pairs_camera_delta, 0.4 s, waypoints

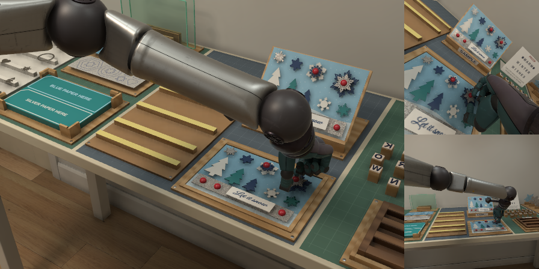R 167 87 954, 0 83 56, 54 -47 70, 9, tips 18 30 106, 18 64 107, 6 44 74, -10 40 66, -21 39 59. Base. Camera 644, -2 -81 -58

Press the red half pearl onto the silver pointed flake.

position x=+0 y=+7 z=+4 rotation rx=-0.1 ry=+0.0 rz=+0.0 grip=+1 thumb thumb_x=+0 thumb_y=+0 thumb_z=+0 index index_x=+0 index_y=-1 index_z=+1 middle middle_x=+0 middle_y=+0 middle_z=+0 ring ring_x=+0 ring_y=+0 ring_z=+0 little little_x=+1 little_y=+1 little_z=+1 | base forward=+0 left=+0 turn_left=+0.0
